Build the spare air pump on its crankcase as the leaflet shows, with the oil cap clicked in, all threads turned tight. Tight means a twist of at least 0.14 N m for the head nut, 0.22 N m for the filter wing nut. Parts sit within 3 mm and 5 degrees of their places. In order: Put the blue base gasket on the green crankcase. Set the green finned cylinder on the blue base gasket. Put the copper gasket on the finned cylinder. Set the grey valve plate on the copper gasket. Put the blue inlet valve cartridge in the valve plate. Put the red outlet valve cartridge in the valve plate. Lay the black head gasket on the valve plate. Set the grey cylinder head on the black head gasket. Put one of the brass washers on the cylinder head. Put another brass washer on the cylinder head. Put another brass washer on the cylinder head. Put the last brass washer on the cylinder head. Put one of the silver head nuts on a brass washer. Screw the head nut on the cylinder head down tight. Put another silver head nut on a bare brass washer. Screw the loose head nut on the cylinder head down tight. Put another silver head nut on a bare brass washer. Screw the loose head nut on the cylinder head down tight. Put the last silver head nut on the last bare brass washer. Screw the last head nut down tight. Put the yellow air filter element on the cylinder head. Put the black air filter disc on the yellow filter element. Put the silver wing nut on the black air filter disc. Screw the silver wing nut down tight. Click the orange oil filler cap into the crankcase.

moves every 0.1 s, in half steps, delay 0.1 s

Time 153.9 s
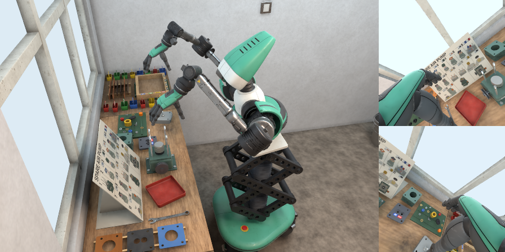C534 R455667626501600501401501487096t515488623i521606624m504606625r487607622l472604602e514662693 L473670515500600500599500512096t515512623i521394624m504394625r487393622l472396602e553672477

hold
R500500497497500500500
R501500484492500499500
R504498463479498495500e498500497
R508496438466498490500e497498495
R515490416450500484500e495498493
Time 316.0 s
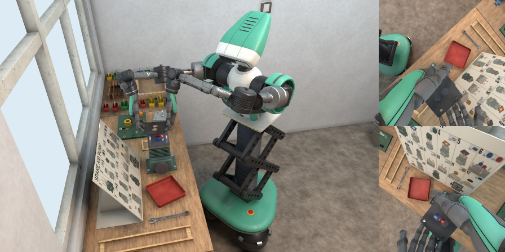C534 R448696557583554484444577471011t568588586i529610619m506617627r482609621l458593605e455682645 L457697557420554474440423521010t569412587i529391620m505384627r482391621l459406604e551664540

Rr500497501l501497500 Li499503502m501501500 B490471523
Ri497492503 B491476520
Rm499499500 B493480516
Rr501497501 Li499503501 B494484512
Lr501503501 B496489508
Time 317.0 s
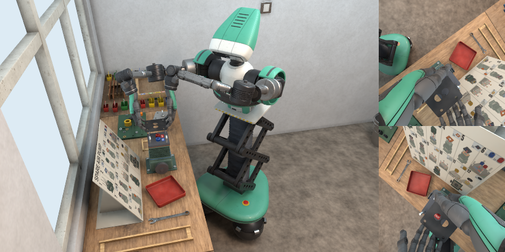C534 R449696560584554491446577466010t568588586i529610619m505617627r482610621l459593604e448682648 L457697562423554467439422515010t569412587i529390619m506383627r482390621l459407604e552664551

Ri497491503
Lm500501500l502507502
Li499504502l502507501
Rm501499500
hold
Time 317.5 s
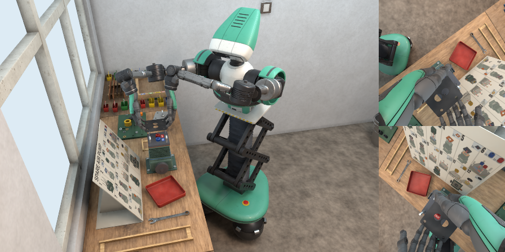C534 R448696561584554491446577466010t568588586i529610620m505617627r482610621l459593605e448682649 L457697562423555467439423515010t569412587i529390619m506383627r482390621l458407605e552664552

hold
R517500483502498496500 L500498478499496506500
R524502464503498498500 L506500459500496507500
R524508461l501497500 L506506457
R521514474502498496500m500499500 L503512469500496507500m499501500
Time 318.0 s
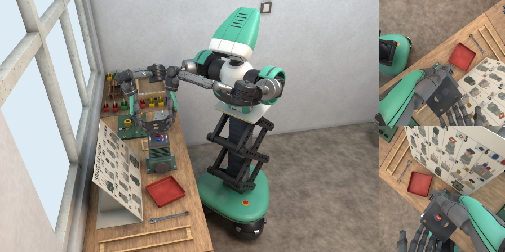C534 R450697556583555492446577467010t568588586i530610620m506617627r482610621l459593605e451681643 L459697558423554467439422514010t569412587i529391620m506384627r482391621l458407604e555665549

R515516490 L497514485
R512514499 L493514493r500503500
R511514502502500496500 L492514496
R511514502r500497501 L493512497
Rl501496502 L494506495m501500500l502506502
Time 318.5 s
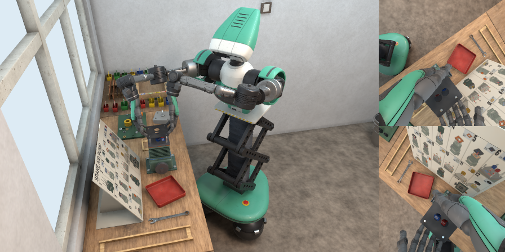C534 R451701554583555493446577467010t568588586i530610620m506617627r482610621l459594604e451683642 L459701555423554466439422513010t569412587i529390620m505384627r481391621l458407604e556667547

Ri496490502
Lr501502501
Ll503506502
hold
Li500504501r501503502
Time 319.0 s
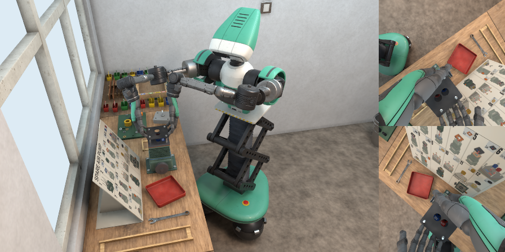C534 R451702553583555493446577467010t568588586i528609619m506616627r482609621l459593605e451683642 L459702555423554466439422513010t569412587i529390620m505383627r482390621l459406604e556668547

Ri498491503
Ri499491503
Rl500496501 Ll501507501
hold
R513500501i500492503 L493498497m500501501
R513512501 L493510497l500507502
R510528500l499496501 L493526497
R506528501 L498526497r501503500
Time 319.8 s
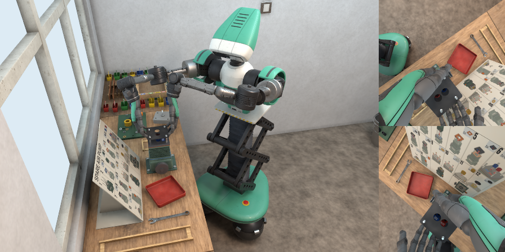C534 R451703554583555493446577467010t568588586i528609620m506616627r482610621l459593605e451683642 L459703555423554466439422513010t569412587i529390619m506383627r482390622l460407604e556668547

R502516499i500492502 L503514498l500507502
R496508498m500501500l499497501 L509506499l500506502
R493506497i500494501m500502500r500499500 L512506499m500499499r500501500l499504501
R489508498i500497500r500501499l499500500 L513506501i500500501m500497498r499499500l499502501
R486506498i501499500m500506498r500502499l500502499 L514506502i500497499m500495498r499498500l499497499
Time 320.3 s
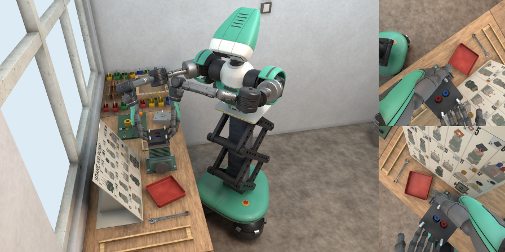C534 R449707553584554493447578467004t568588586i528603622m506611628r482607622l459590606e452685641 L461707555422552465441421514006t569412587i529394621m506388628r482393621l459413606e558670545

R486488498i501504499m499509497l500503499 L513486501r499498500l500495499
R489464498i501506498m499506498r500502500 L510462500m500499500l500495498
R494450499i500506498m499500500r500501500 L509450503r500499500l500497499
R497452502m500498501 L508452504i500499500
R498468501 L504468502
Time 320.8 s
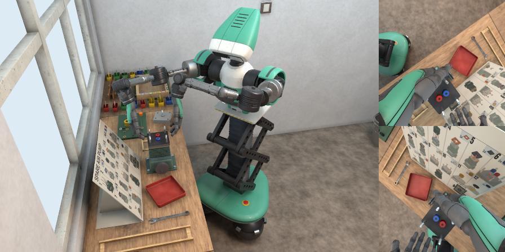C534 R446702552584554493447578467010t568588586i529608620m505619626r482610621l458593605e453681638 L464702555422552465441420513010t569412587i529391620m506383626r481391621l459407604e560668544

hold
hold
hold
L500498500
B497498493
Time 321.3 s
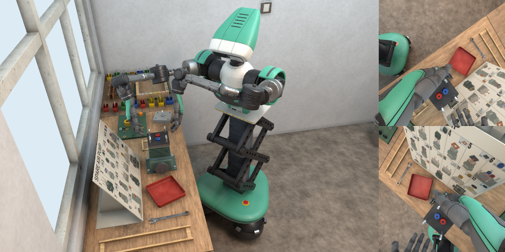C534 R446698552584554493447578467010t568588586i529609619m505617627r482610621l458593605e454679637 L464698556422552465441420513011t569412587i529390620m506383627r482390621l459407604e560666545

B491495479
B484492461
B478489447
B473487438
B471487434
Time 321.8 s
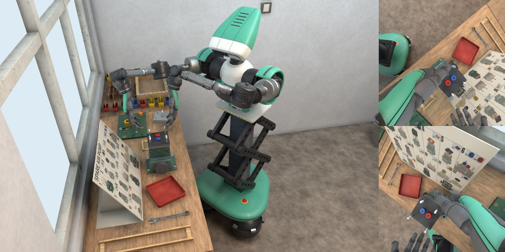C534 R436698576583554483444579474010t568588586i529609619m505617627r482610621l459593605e457679664 L455698577418552476443420521011t569412587i529390620m506383627r482390621l459407604e547666557

B472487435
B475488441
B480491453
B487494468
B494497485
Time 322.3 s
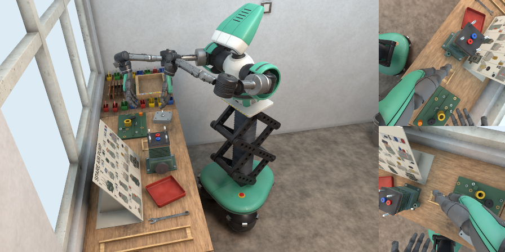C534 R429698618577554466440578486010t568588586i529609619m505617627r482610621l458593605e464679694 L448698614415552492448420532011t569412587i529390620m506383627r482390621l459407604e535666573

hold
hold
hold
hold
hold
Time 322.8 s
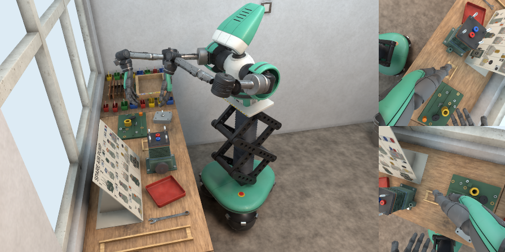C534 R429698621577554465439579488010t568588586i529609619m505617627r482610621l458593605e466679698 L447698618415552494449420533011t569412587i529390620m506383627r482390621l459407604e533666575

R502514520506498505500 L506516520504500499500
R502532538514496512500 L511538536508500497500
R503552557518496512500 L514556556512498496500
R508564568520494511500 L517564566515498497500
R517572571521492505500 L520570571517498496500
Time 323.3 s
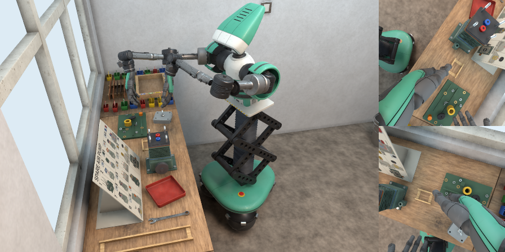C534 R429706631573562473434575494010t568588586i529609619m505617627r482610621l458593605e464684709 L450707627416554497448419527011t569412587i529390620m506383627r482390621l459407604e530671577

R524572569519494499500 L521570573517498496500
R528572565515494494500 L521570573517500496500
R531572566514496493500e505526560 L520570571515500494500
R535570564513496491500 L520570571515498494500
R537564560512498489500 L521566568517498496500
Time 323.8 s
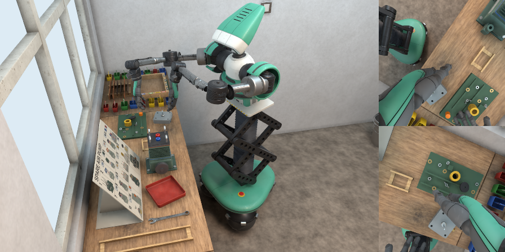C534 R437726650576564486436577502010t568588586i529609619m505617627r482610621l458593605e465693726 L455726647418557504444419514011t569412587i529390620m506383627r482390621l459407604e525681584

R531550549509498489500 L518552553514500495500
R524534534506498491500 L512536538510500498500
R513518518 L506518520
L503506505
hold
